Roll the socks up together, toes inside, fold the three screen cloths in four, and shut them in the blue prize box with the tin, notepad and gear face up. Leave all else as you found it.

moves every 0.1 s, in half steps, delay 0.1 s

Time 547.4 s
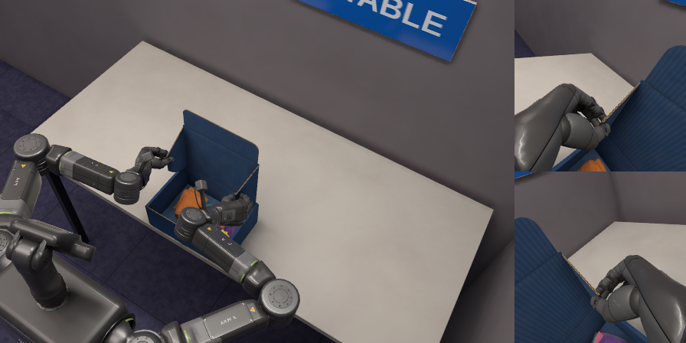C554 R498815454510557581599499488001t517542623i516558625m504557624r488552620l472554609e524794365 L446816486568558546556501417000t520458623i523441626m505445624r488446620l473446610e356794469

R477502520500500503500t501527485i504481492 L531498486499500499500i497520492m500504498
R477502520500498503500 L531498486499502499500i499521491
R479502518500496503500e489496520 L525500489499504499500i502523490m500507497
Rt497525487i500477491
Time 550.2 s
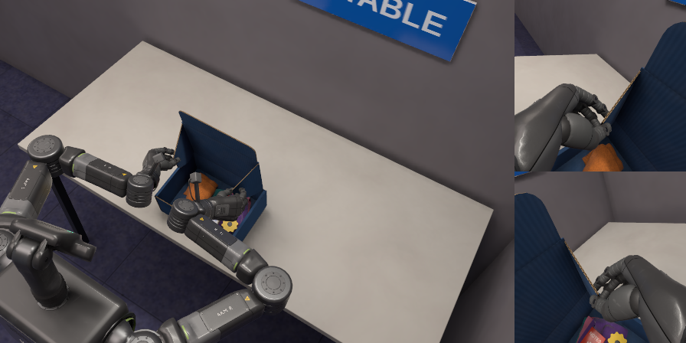C554 R496816457515558580598500482002t519542623i523564627m504555625r488552620l472554609e520794371 L450816485565558550561500421001t520457623i527437627m504446624r488446620l473446610e363795469

hold
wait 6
R489502506m500498499 L510500493t488475486i493526489m500501500
R494506506 L510504496
R497508506 L508506497
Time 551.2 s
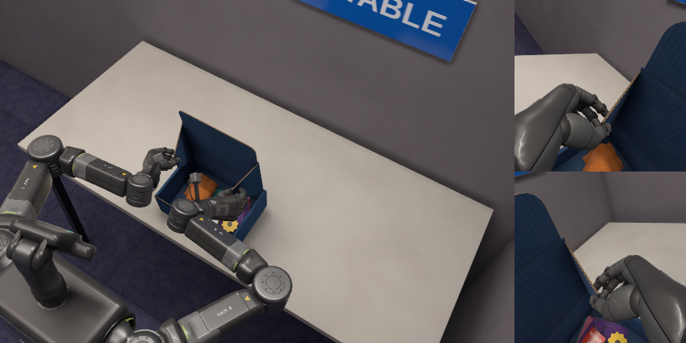C554 R496816457515557581598500482002t519542623i523563627m504555624r488552620l472554609e520794370 L450816485565558549561500421002t520457623i527437627m505445624r488446620l473446610e362795469

R497508506 L508504497
R496506504 L507504499
R496508504 L507504499
R499508504 L506506500
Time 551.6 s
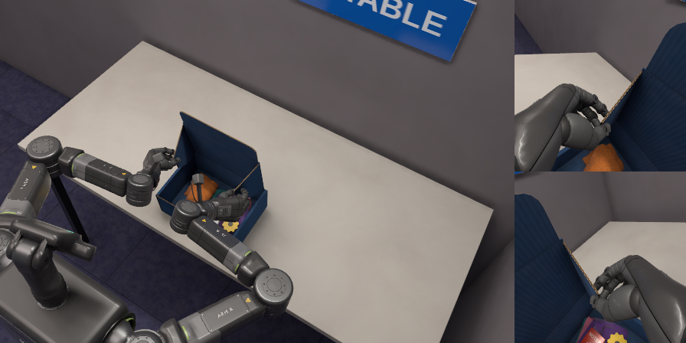C554 R498818457514557581599500483002t518543623i523563627m504555624r488552620l472554609e521795369 L450818487565558549560500420001t519457623i527437627m504445625r488446620l473446610e361796469

R499508504 L506504500i493527488
R499508504 L506504500
R500506503 L504506499t492476487m501503499
R503506503t490523487i496474489 L503510500t496477488i499530487m501506497
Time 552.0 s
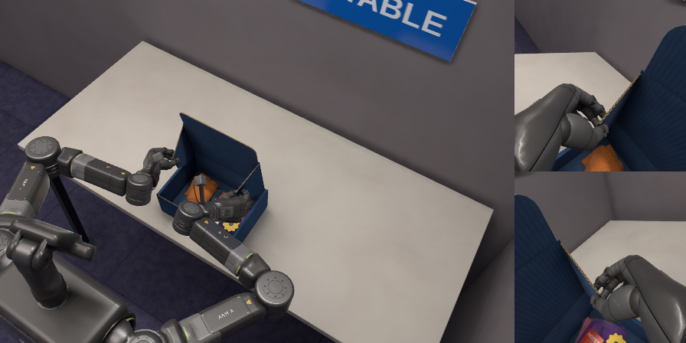C554 R499820458513558581599500484001t517543623i523562627m504556624r488552620l472554609e522796368 L450819488566557548559500419002t513457622i520438626m504442626r488446620l473446610e360797469

R503506503 L501510501e492498500
R500506503 L501508501
R500506503 L501508501t497476487i500527487
R501506501 L501508501
